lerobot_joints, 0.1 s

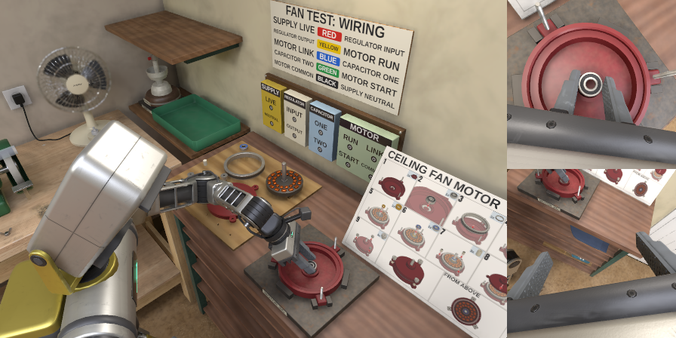R joints 102 114 -49 144 -52 68 -26, 269 -259 263, 66 46 -59, 74 -52 42, 110. L joints 63 32 -60 113 -134 85 45, 504 67 54, 56 -24 -80, -39 -92 0, 30. Torso joints 358. Base. Camera 267 -515 831, 15 78 -60, 97 -24 -7
{"right_j1.pos": 101.9, "right_j2.pos": 113.9, "right_j3.pos": -49.4, "right_j4.pos": 143.8, "right_j5.pos": -51.9, "right_j6.pos": 68.4, "right_j7.pos": -26.1, "right_grip.pos": 100, "left_j1.pos": 62.8, "left_j2.pos": 32.4, "left_j3.pos": -60.3, "left_j4.pos": 113.4, "left_j5.pos": -133.6, "left_j6.pos": 85.4, "left_j7.pos": 44.8, "left_grip.pos": 28, "t1.pos": 358.5, "forward.pos": 0.0, "left.pos": 0.0, "turn_left.pos": 0.0}

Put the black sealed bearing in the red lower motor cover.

{"right_j1.pos": 101.9, "right_j2.pos": 113.9, "right_j3.pos": -49.4, "right_j4.pos": 143.8, "right_j5.pos": -51.9, "right_j6.pos": 68.3, "right_j7.pos": -26.2, "right_grip.pos": 100, "left_j1.pos": 62.0, "left_j2.pos": 32.6, "left_j3.pos": -60.7, "left_j4.pos": 113.3, "left_j5.pos": -134.5, "left_j6.pos": 84.5, "left_j7.pos": 44.9, "left_grip.pos": 22, "t1.pos": 358.5, "forward.pos": 0.0, "left.pos": 0.0, "turn_left.pos": 0.0}
